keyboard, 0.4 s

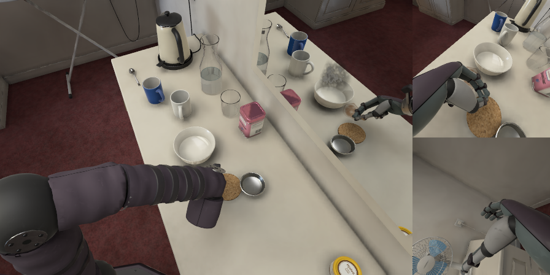R 54 625 -619, 84 -9 54, 54 12 -83, 114, tips 15 -24 137, 21 109 141, 4 109 141, -13 110 136, -28 111 118. L -1 743 365, 53 70 48, 83 -29 -48, 0, tips 15 -37 138, 23 -45 140, 6 -46 139, -9 -37 57, -23 -36 52. Camera 796, -4 82 58, 100 5 0

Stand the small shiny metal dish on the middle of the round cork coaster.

L> d35 r3 w5 e11 z25 thumb -1 19 2 index 1 -18 2 middle 0 -16 2 ring 0 3 12 little 0 2 10
